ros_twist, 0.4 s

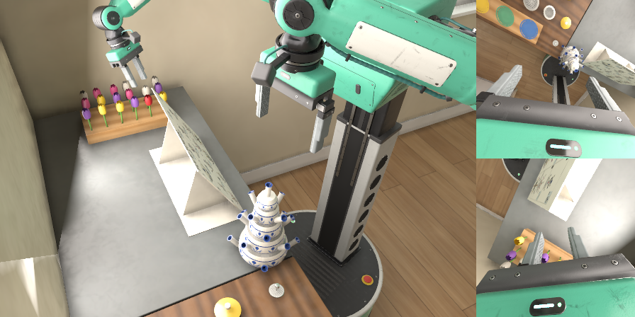R 402 -563 1087, -14 33 -93, 93 36 -2, 41. L 541 177 1419, 1 -1 -100, 0 -100 1, 110. Base. Camera 980 517 1862, -50 -52 -69, -73 68 2

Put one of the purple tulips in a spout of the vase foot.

right_twist: {linear: {x: -0.025, y: -0.178, z: -0.149}, angular: {x: 0.11, y: 0.00, z: 0.10}}
right_gripper: {position: 0.041}
left_twist: {linear: {x: 0.000, y: 0.000, z: 0.000}, angular: {x: 0.00, y: 0.00, z: 0.00}}
left_gripper: {position: 0.110}
cmd_vel: {linear: {x: 0.000, y: 0.000}, angular: {z: 0.000}}
